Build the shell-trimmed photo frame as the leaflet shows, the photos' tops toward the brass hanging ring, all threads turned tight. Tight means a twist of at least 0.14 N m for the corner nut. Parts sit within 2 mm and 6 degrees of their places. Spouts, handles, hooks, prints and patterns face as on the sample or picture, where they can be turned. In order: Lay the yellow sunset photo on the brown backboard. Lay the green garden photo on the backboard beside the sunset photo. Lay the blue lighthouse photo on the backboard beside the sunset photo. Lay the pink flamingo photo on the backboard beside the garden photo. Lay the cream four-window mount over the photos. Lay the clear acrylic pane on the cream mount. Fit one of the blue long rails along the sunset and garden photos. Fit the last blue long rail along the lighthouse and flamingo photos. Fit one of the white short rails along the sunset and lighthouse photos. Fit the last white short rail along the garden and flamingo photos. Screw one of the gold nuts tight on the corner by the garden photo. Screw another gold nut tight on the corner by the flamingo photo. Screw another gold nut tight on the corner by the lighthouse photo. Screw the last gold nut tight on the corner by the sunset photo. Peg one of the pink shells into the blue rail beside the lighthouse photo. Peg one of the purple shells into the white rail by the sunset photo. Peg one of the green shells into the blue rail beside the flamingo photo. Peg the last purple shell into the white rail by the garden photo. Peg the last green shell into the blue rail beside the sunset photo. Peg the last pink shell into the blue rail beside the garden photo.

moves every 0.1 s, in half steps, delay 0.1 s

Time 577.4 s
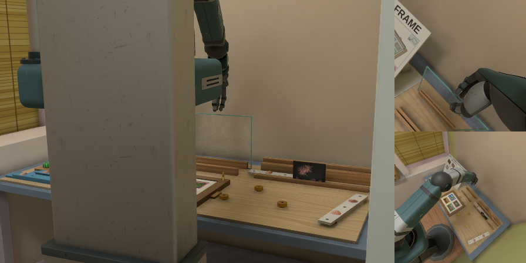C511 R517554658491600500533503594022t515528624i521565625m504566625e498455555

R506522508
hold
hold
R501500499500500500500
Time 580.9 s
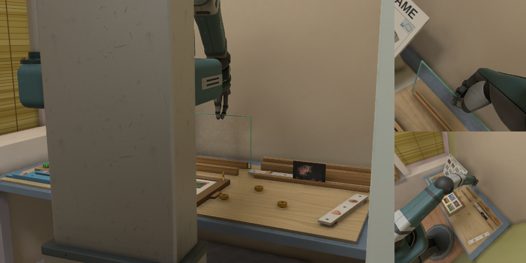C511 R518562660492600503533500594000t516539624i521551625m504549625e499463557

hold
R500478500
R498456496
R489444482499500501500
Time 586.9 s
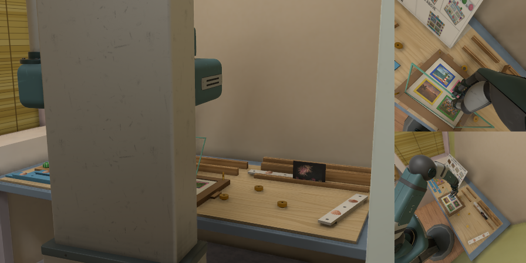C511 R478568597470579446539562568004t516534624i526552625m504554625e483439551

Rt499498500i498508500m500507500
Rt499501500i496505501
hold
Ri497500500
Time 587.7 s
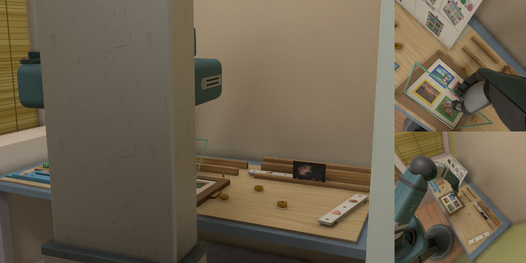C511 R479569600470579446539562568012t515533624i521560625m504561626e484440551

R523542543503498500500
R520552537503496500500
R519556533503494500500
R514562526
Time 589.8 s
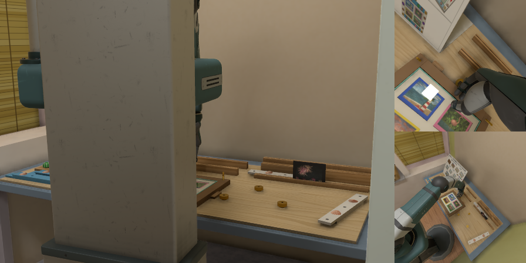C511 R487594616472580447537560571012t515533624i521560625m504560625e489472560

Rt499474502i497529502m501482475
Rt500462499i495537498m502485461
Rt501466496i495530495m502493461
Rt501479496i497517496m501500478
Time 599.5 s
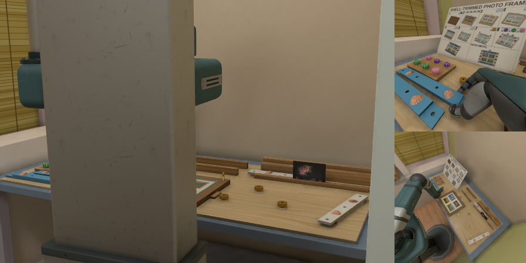C511 R414606612441579517529500596017t515524624i515568625m506544566e448481554

R539498511500508500500
R540498512500508500500
R539500511500508500500
R530500508
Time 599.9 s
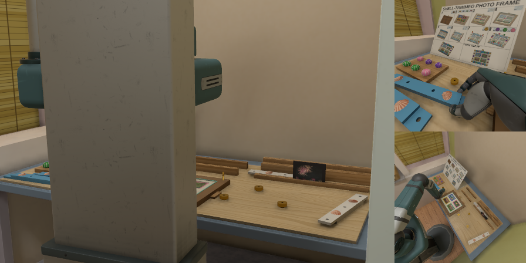C511 R421605614442579520533500594017t514524624i516568625m506544564e452480556

R517500505
R507500504500502500500
R504500501
Rt504513498m500501499
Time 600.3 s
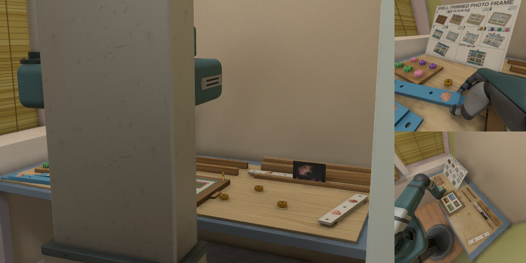C511 R424605615442579521535500594017t513524624i516568625m506544563e453480556

Rt503510498i500491498
Rt501503499i500497499m500499500
Rt500499500i500501500m500499501
Rt500497500i501503500
Rt500495500i500505500
Rt501492500i500509500m500500505
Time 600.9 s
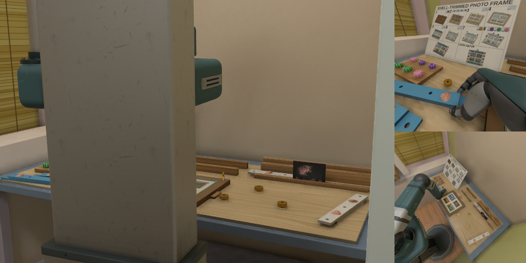C511 R424605615442579522535500594022t513520624i516571625m506544564e453480556

Rt501495500i499507500m500500506
Rm500500506
Rt501500500i500501500m500500506
hold
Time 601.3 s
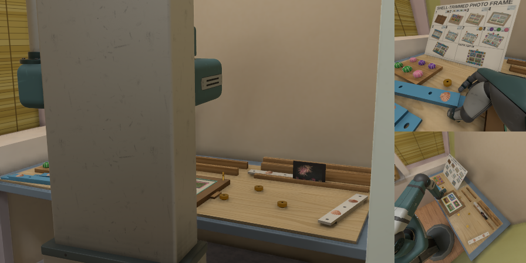C511 R424605615442579522535500594030t514516624i515578625m506544570e453480556

hold
Rm500500501
R500496500
R500476500
R493458502500498500500
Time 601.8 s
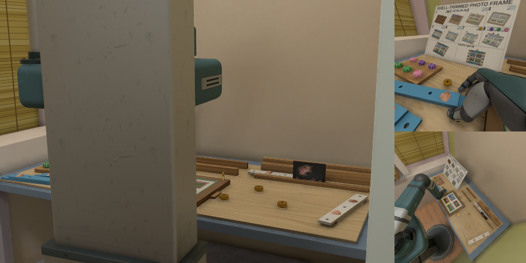C511 R424605615442579522535500594030t515516624i515578625m506544574e453479556

R458454511500492500500
R419462518500486500500
R390472527500482500500
R384488527500482500500
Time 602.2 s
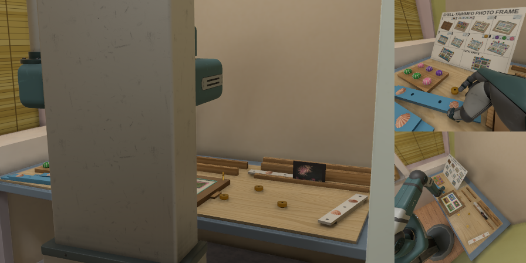C511 R413596618441579518529500596030t515516624i515578625m506544574e447473554

R416510519500488500500
R455528508500494500500
R485526502
hold
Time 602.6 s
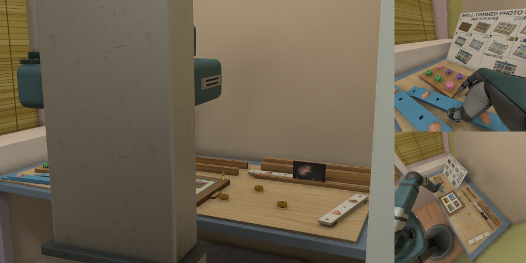C511 R398599621440579513522500598030t515516624i515578625m506544574e442480552

hold
hold
R503510500
R501522499
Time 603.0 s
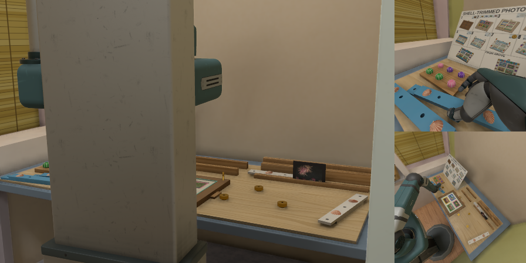C511 R398600621440579513522500598030t515516624i515578625m506544574e443481552

R501530499501500501500
R501528499
R501516499
R501506499
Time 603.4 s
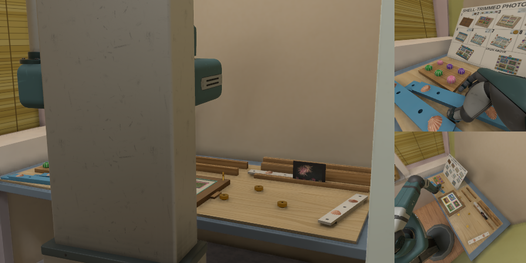C511 R398605621440579514522500598030t515516624i515578625m506544574e443486552

hold
hold
Rt501505500i500495500
hold
Ri499495500
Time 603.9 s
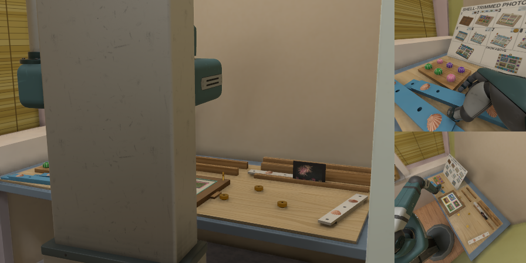C511 R398605621440579514522500598025t515519624i515574625m506544574e443486552

Rt500504500i500495500
Ri500495500
Rt500503500i500495500
R500500500t500503500i500499500
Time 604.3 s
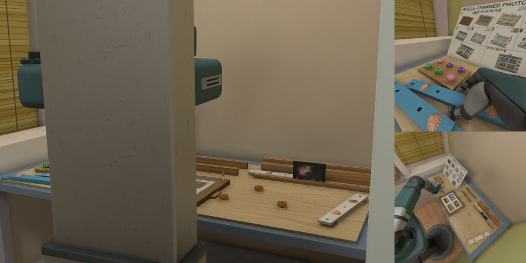C511 R398605621440579514522500598019t515522624i515569626m507544574e443486552

Rt500499500i500498500
Rt500504499i501494498
Rt500509498i501489497m500500497
Rt501513498i502487497
Rt501513497m500500497
Rm500500497
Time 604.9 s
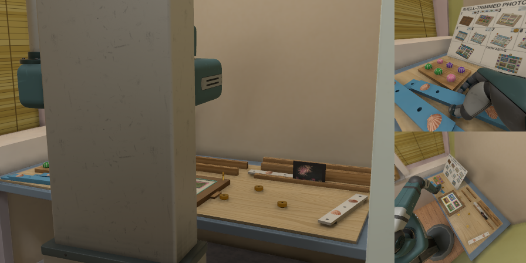C511 R398605621440579514522500598017t515523624i516567625m507544571e443487552

Ri501488497m500500497
Rm500500497
hold
Rm500500497
R500490500
R500472500t501512498m500500497
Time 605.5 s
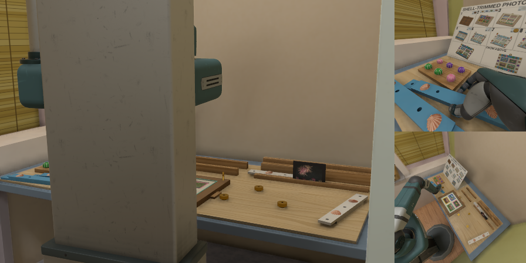C511 R398605621440579514522500598017t515524624i515567625m507544567e443487552

R507454495
R519448485499500499500
R539452468500502497500m500501499
R558468450500504497500
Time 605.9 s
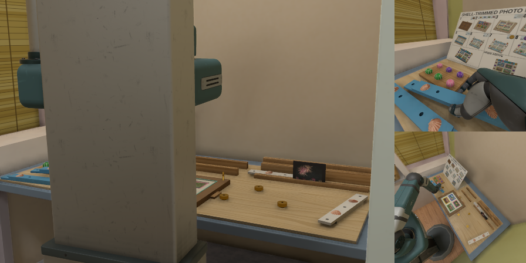C511 R401596619440579514523500597017t515524624i515567625m507544564e444474552

R573482440498506496500
R579486436498506496500
R577486435498506496500
R577486435498506496500
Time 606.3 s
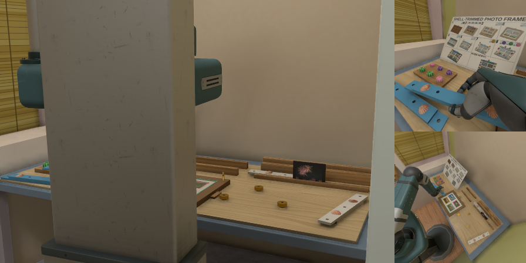C511 R416592607443581516526499596017t515524624i515567625m507545563e449465553

R577488435498508496500
R579488436498508496500
R579486436498510496500
R577486435498510496500
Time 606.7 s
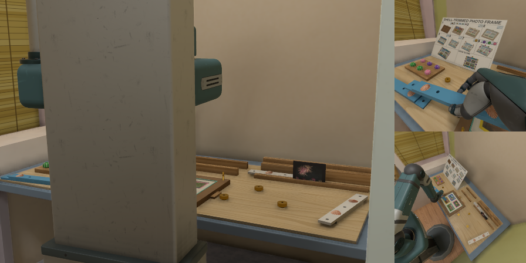C511 R432589593446582519532499595017t515524624i515567625m507545563e455460555

R577486435498512496500
R578486438498512496500
R579488436498514496500
R579488436498514496500
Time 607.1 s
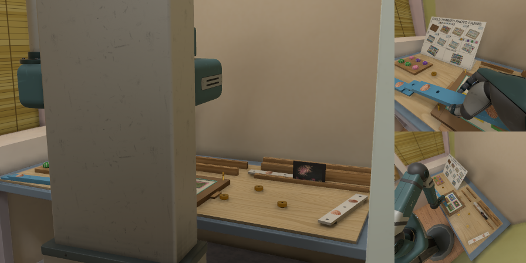C511 R447587582450584521538499592017t515524624i515567625m507545563e462458556

R573490440497514497500
R562496449497514497500
R543508464499510499500
R522518482
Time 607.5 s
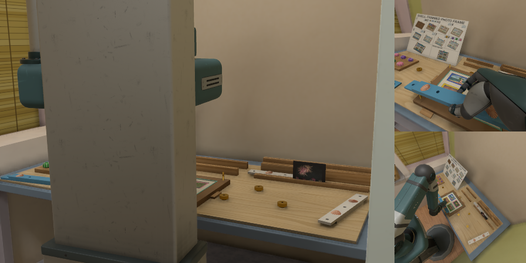C511 R462585570454585525547500588017t515524624i515567625m507545563e471458558

R507516495
R503508500500500500500
R501502501
hold
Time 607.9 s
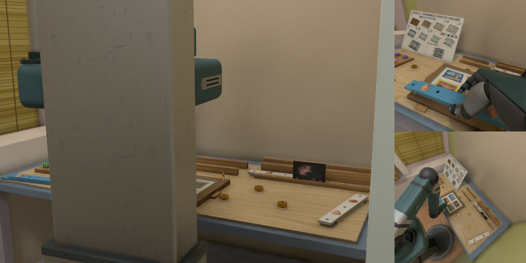C511 R464588568455585526550499587017t515524624i515567625m507545563e474462559

hold
R497502497
R496504496500498500500
hold
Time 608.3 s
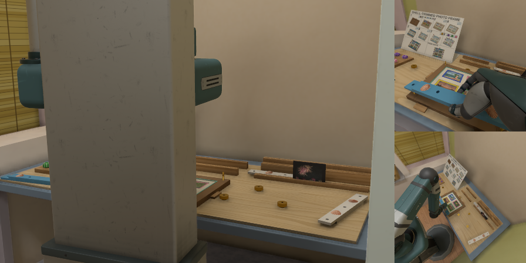C511 R464588567455585526549500587017t515524624i515567625m507545563e473463559

R499502499
R499504499
R500510500
R500512500
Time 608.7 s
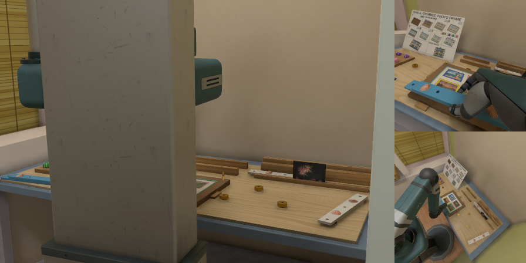C511 R464589567455585526549499587017t515524624i515567625m507545563e473464559

R501512499
hold
R500502500
hold
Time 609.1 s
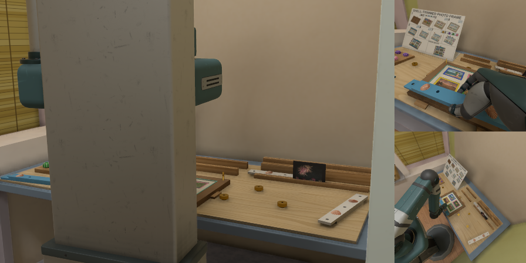C511 R464591567455585526549499587017t515524624i515567625m507545563e473466559

hold
R500512500
R500524500
R500528503500498497500
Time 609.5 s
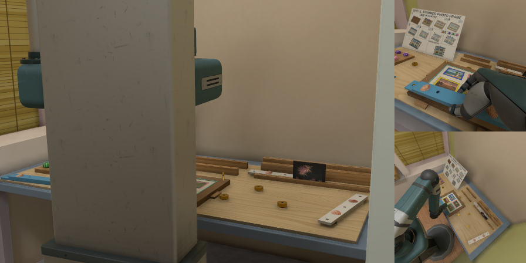C511 R464593567455586526549500587017t515524624i515567625m507545563e473468560

R502524507497496494500
R503514511495494490500
R503504511495492490500
R502500507495494493500
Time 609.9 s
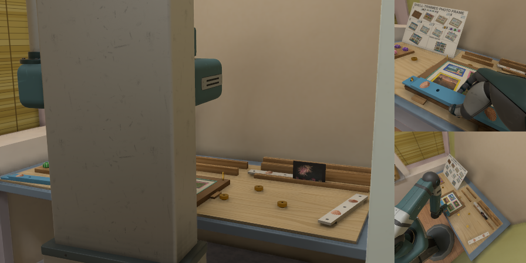C511 R464597568457587523546499589017t515524624i515567625m507545563e473470560

hold
hold
hold
R503498500
R503500500
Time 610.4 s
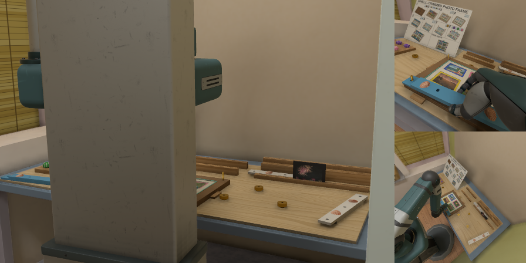C511 R464597569459589520544500590017t515524624i515567625m507545563e473468560

R503504500
R501506499
R501508499
R500508500
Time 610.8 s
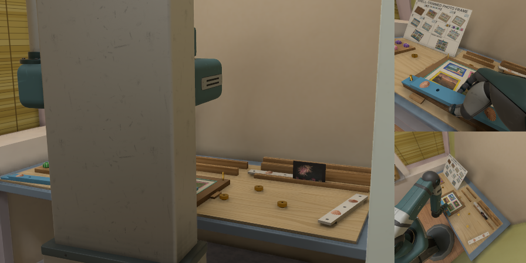C511 R465598569460589520544500590017t515524624i515567625m507545563e474469560

Rt500512497
hold
hold
R503506500
R503512500
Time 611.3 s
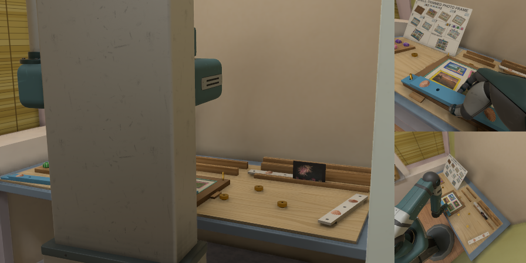C511 R465599569460589520544500590017t515524624i515567625m507545563e474470560

R501514501500500500500
R500512500
R501508499
hold
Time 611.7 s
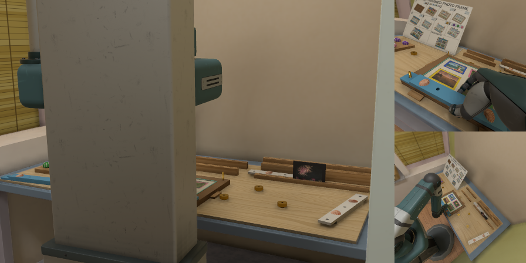C511 R465601569460589520544500590017t515524624i515567625m507545563e474473560

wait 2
Rt500506499i501494499
Rt500501500i500499500
Rt500498500i500502500
Rt500496500i500504500
Rt500492500i500509500m500499503
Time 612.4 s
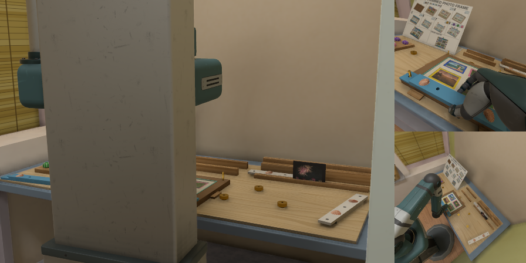C511 R465602569460589520544500590020t515522624i515570625m507545563e474473560

Rm500500506
Rt500497500m500500506
Ri500501500m500500506
Rm500499505
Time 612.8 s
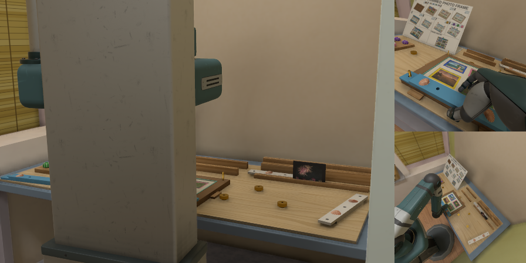C511 R465602569460589520544500590030t515516624i515578626m507544569e474473560

hold
Rm500500502
hold
R500490500
R500474500
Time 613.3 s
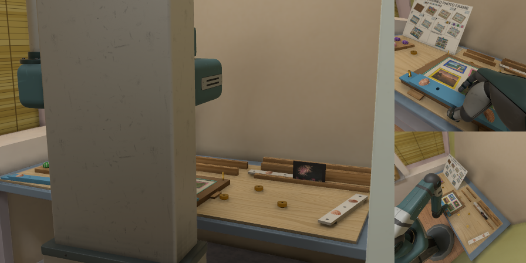C511 R465601569460589520544500590030t515516624i515578626m507544574e474473560

R500456500
R500448500
R479456511501496501500
R446476530502490504500
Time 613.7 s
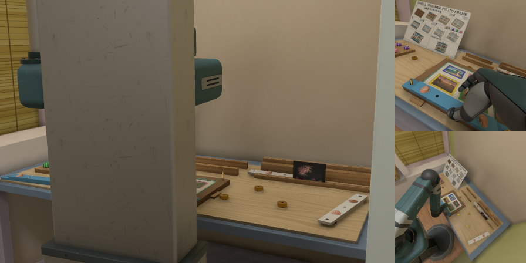C511 R465593569460589520544500590030t515516624i515577626m507544574e474465559

R415494547502484507500
R394504558503482508500
R386508561505480510500
R381508563505482510500
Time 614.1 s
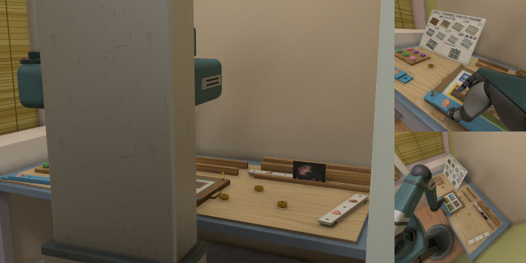C511 R444592581452586517532499595030t515516624i515577626m507544574e459461556

R381508563503484508500
R381508563502486510500
R383508561502488510500
R384510563502490510500
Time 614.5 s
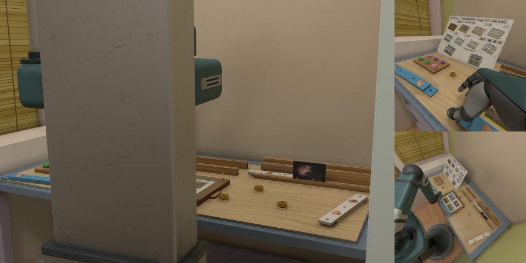C511 R422593592446583513523499597030t515516624i515577626m507544574e450463553

R386510561502492510500
R391510558502492510500
R416516545502496507500
R456532525502498504500
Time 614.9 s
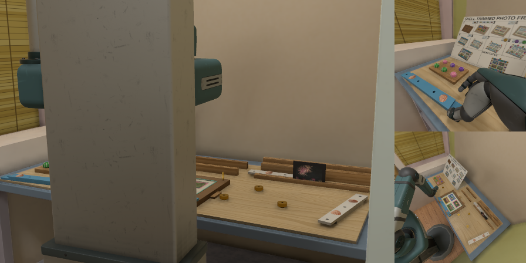C511 R397596605440579510517500599030t515516624i515577626m507544574e439472549

R486532509
R499520501
hold
hold
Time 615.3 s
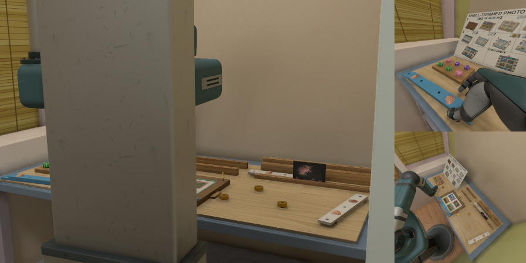C511 R395600606439578510516500599030t515516624i515577626m507544574e438477549

hold
hold
R503510500
R501520499
R501528499
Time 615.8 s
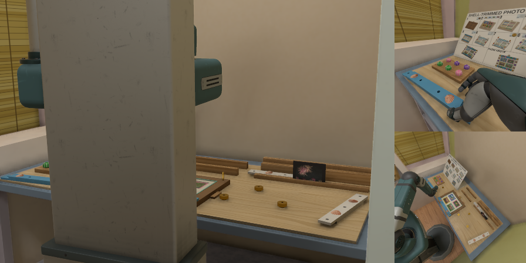C511 R396602606439579510517500599030t515516624i515577626m507544574e438479549

R500524503
R505516512500502500500
R508504524500504500500
R511500529500506500500
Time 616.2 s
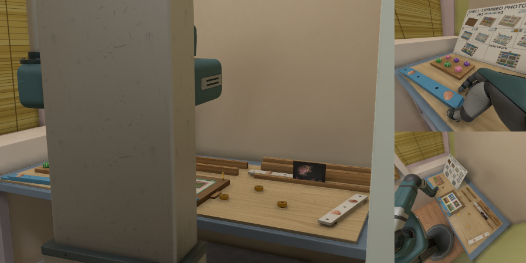C511 R396606608439578511518500598030t515515624i515577626m507544574e439483550

R512500535500506500500
R513500536
R512500535500504500500
R512500532500504500500t500501500
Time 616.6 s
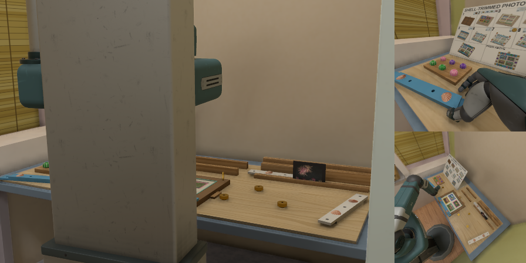C511 R398606615439578513521500598030t515515624i515577626m507544574e441484551

R511500529500504500500
R509500519
hold
hold
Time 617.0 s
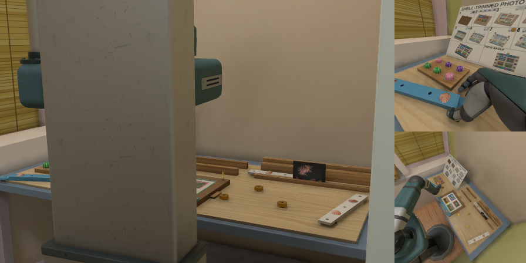C511 R400606619440579514523500597030t515515624i515577626m507544574e443486552

Rt499501500i500501500
R500496500t499502500
R499476501
R490456502t500501500
R451454504500494500500
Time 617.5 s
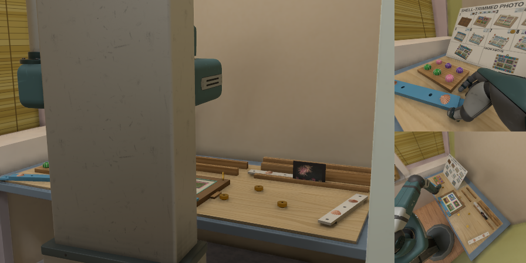C511 R400603620440578514523500597029t515517624i515578626m507544574e443484552

R408464509500488503500t500499500
R380476513500484503500
R379486512499486501500
R414506509500490500500
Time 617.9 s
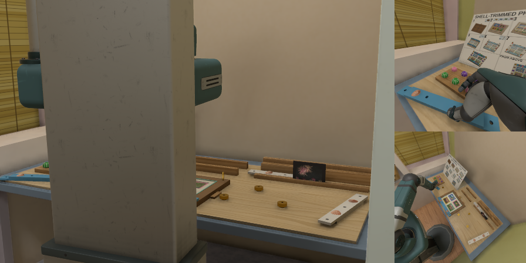C511 R381596621438578509515500599029t515516624i515578626m507544574e437482549

R456526504501494501500
R486526501
hold
hold
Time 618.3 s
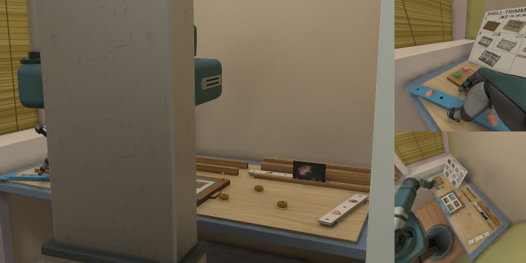C511 R372599622437577507511500599030t515516624i515578626m507544574e434490546

hold
R501514499
R501526499
R501532499
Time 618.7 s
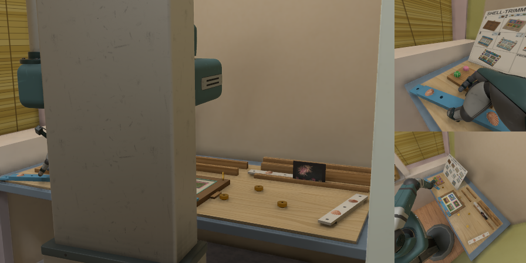C511 R372601622437577507511500599030t515516624i515578626m507544574e434491546

R501526501
R501516501
hold
hold
